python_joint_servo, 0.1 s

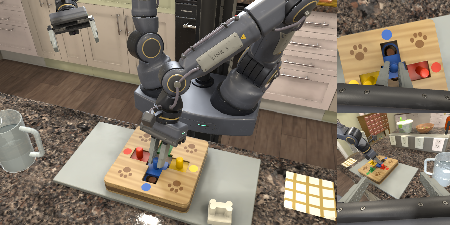R joints 41 -21 -19 122 51 85 68, 290 -318 256, 71 62 -34, 63 -77 -10, 110. L joints -16 34 18 103 -49 44 48, 484 14 70, 34 -9 -94, -26 -97 0, 17. Torso joints 516. Camera 970 233 662, -73 -28 -63, -35 94 -1
right.servo_j([0.717, -0.369, -0.339, 2.127, 0.892, 1.479, 1.181])
right.gripper.move(0.110)
left.servo_j([-0.285, 0.601, 0.310, 1.798, -0.859, 0.774, 0.838])
left.gripper.move(0.017)
torso.move(0.516)

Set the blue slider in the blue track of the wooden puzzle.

left.servo_j([-0.267, 0.639, 0.309, 1.727, -0.850, 0.790, 0.790])
left.gripper.move(0.000)
